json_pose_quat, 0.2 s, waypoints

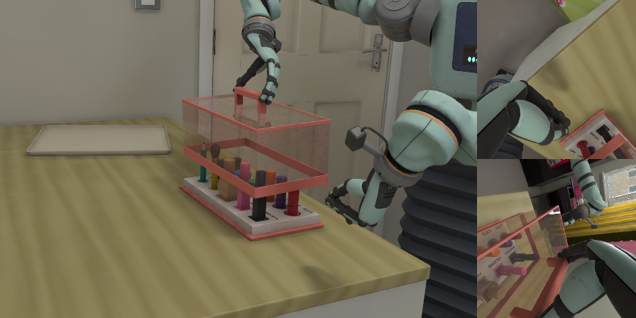R 436 -316 1023, 45 -11 -88, 25 97 0, 81, tips 13 -16 100, 19 93 102, 4 92 104. L 541 -36 915, -18 -95 -25, -2 -25 97, 0, tips 10 -33 104, 18 -39 104, 3 -42 105. Base. Camera 1196 425 1195, -68 -68 -27, -72 70 4
{"right": {"position": [0.436, -0.316, 1.023], "rotation": [0.238, 0.124, 0.963, -0.028], "gripper": 0.081, "thumb": [0.013, -0.016, 0.100], "index": [0.019, 0.093, 0.102], "middle": [0.004, 0.092, 0.104]}, "left": {"position": [0.541, -0.036, 0.915], "rotation": [0.608, 0.788, -0.063, -0.068], "gripper": 0.000, "thumb": [0.010, -0.033, 0.104], "index": [0.018, -0.039, 0.104], "middle": [0.003, -0.042, 0.105]}, "base": [0.000, 0.000, 0.000]}

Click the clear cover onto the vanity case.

{"right": {"position": [0.434, -0.314, 0.982], "rotation": [0.239, 0.124, 0.963, -0.029], "thumb": [0.010, -0.011, 0.101], "index": [0.017, 0.083, 0.105], "middle": [0.005, 0.087, 0.105]}, "left": {"position": [0.540, -0.035, 0.916], "rotation": [0.606, 0.790, -0.064, -0.068], "thumb": [0.011, -0.036, 0.103], "index": [0.019, -0.041, 0.104], "middle": [0.003, -0.041, 0.104]}, "base": [0.000, 0.001, -0.001]}
